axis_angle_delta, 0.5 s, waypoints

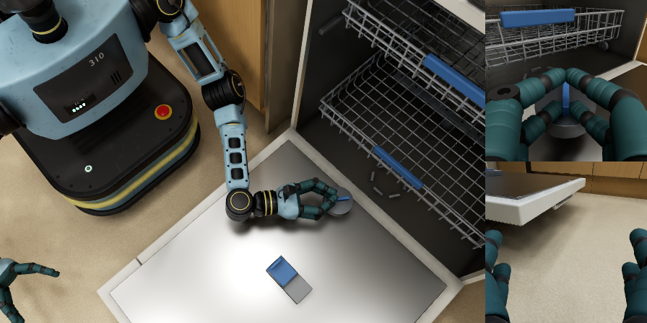R 274 -417 152, 95 32 -7, 32 -95 5, 112, tips 19 -66 131, 19 66 131, -19 66 131, -19 -66 131. L 608 268 252, 59 80 -9, 81 -59 0, 0, tips 19 6 131, 19 -7 130, -19 -10 131, -19 10 131. Camera 741 -92 1239, -32 25 -91, 67 74 -3

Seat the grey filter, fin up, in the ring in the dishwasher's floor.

right position: -0.1 0.0 0.0; rotation: -0.46 -0.88 0.11 0.1
left position: 2.6 9.0 -1.6; rotation: 0.22 -0.17 0.96 11.5; thumb: 0.0 -0.1 -0.1; index: 0.0 0.4 -0.2; middle: 0.0 0.7 -0.3; ring: 0.0 -0.7 -0.3
